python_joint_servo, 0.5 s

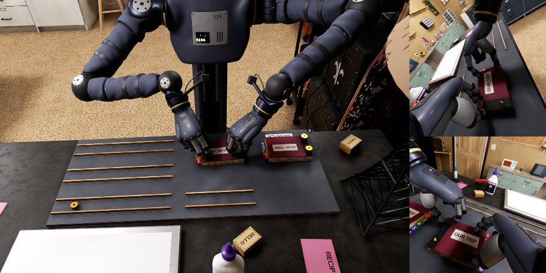R joints 53 39 -67 123 33 -71 83, 485 -27 813, 1 42 -91, 100 5 3, 47, tips 15 16 124, 24 78 125, 6 78 125, -10 40 66, -21 39 59. L joints 109 37 -126 107 100 -27 -2, 507 74 817, 0 1 -100, -43 90 1, 18, tips 15 -30 124, 23 -63 125, 6 -64 125, -10 -43 56, -22 -42 51. Torso joints 572. Base. Camera 1180 -25 1491, -74 -1 -68, 2 100 -4
right.servo_j([0.924, 0.680, -1.168, 2.154, 0.579, -1.233, 1.449])
right.gripper.move(0.047)
right.move_thumb(0.015, 0.016, 0.124)
right.move_index(0.024, 0.078, 0.125)
right.move_middle(0.006, 0.078, 0.125)
right.move_ring(-0.010, 0.040, 0.066)
right.move_little(-0.021, 0.039, 0.059)
left.servo_j([1.900, 0.648, -2.193, 1.865, 1.743, -0.464, -0.040])
left.gripper.move(0.018)
left.move_thumb(0.015, -0.030, 0.124)
left.move_index(0.023, -0.063, 0.125)
left.move_middle(0.006, -0.064, 0.125)
left.move_ring(-0.010, -0.043, 0.056)
left.move_little(-0.022, -0.042, 0.051)
torso.move(0.572)
base.move(0.000, 0.000, 0.000)

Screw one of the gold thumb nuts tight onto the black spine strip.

right.servo_j([0.919, 0.678, -1.174, 2.136, 0.599, -1.231, 1.444])
right.gripper.move(0.049)
right.move_thumb(0.015, 0.017, 0.124)
right.move_middle(0.004, 0.081, 0.128)
left.servo_j([1.856, 0.660, -2.116, 1.997, 1.077, -0.664, 0.932])
left.gripper.move(0.021)
left.move_thumb(0.015, -0.028, 0.124)
left.move_index(0.023, -0.065, 0.125)
left.move_ring(-0.010, -0.040, 0.060)
left.move_little(-0.022, -0.040, 0.054)
torso.move(0.570)
